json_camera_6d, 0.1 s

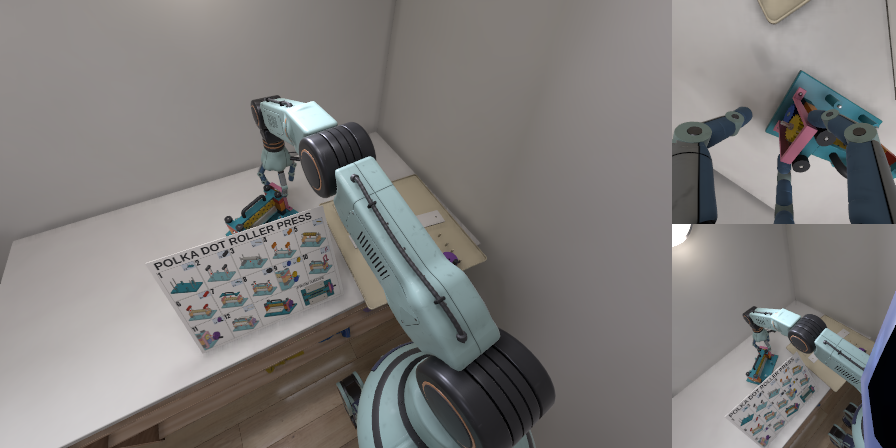R -184 -129 863, -4 63 77, -60 60 -53, 69, tips 0 -49 147, 34 19 148, -34 20 147. Base. Head -26 54. Camera 732, 0 -58 -81
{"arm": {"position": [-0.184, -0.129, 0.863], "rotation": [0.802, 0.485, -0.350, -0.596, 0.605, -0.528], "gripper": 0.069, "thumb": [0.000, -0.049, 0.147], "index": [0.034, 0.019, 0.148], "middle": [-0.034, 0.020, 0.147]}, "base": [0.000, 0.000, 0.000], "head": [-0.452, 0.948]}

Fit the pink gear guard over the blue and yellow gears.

{"arm": {"position": [-0.185, -0.124, 0.868], "rotation": [0.801, 0.485, -0.350, -0.597, 0.604, -0.528], "gripper": 0.053, "thumb": [0.000, -0.049, 0.147], "index": [0.025, 0.019, 0.146], "middle": [-0.026, 0.019, 0.146]}, "base": [0.000, 0.000, 0.000], "head": [-0.452, 0.948]}
